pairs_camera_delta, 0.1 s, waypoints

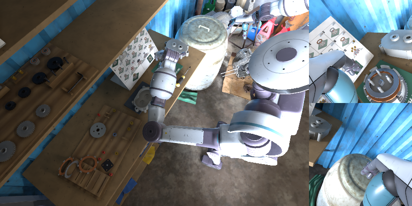R 619 -533 1369, 6 43 90, -68 -64 35, 119, tips 21 -14 152, 30 130 154, 6 130 155. L 63 -275 1309, 4 43 90, 50 77 -39, 119, tips 21 13 152, 33 -130 153, 9 -130 155. Base. Camera 1185, -5 -43 -90

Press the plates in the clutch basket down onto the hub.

R: position x=+0 y=+0 z=+0 thumb thumb_x=+0 thumb_y=+0 thumb_z=+0 | L: position x=+20 y=-23 z=+21 rotation rx=+0.2 ry=+0.0 rz=-1.2 thumb thumb_x=+0 thumb_y=+0 thumb_z=+0 index index_x=+0 index_y=+0 index_z=+0 middle middle_x=+0 middle_y=+0 middle_z=+0 | base forward=-1 left=+0 turn_left=+0.0
